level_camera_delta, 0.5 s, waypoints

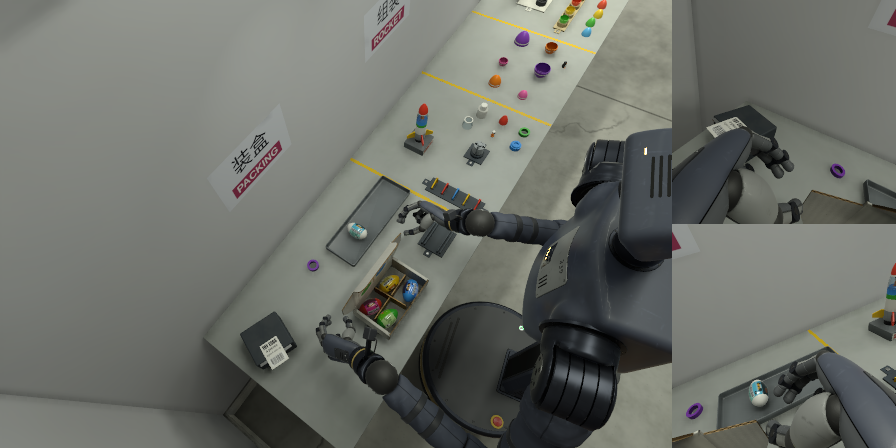R 109 1077 537, -74 64 -21, -27 0 96, 26, tips 15 26 124, 24 68 125, 7 68 125, -10 40 66, -21 39 60. L -93 1076 260, -3 64 77, 100 0 4, 30, tips 15 -24 124, 24 -69 125, 7 -70 125, -10 -41 66, -22 -39 59. Camera 2030, -8 89 46, 100 9 0

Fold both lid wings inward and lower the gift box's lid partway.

R485500466500503499499t500501500i500501500r500500500l500500500 L519501527499504500499t500500500i500500500r500500500l500500500
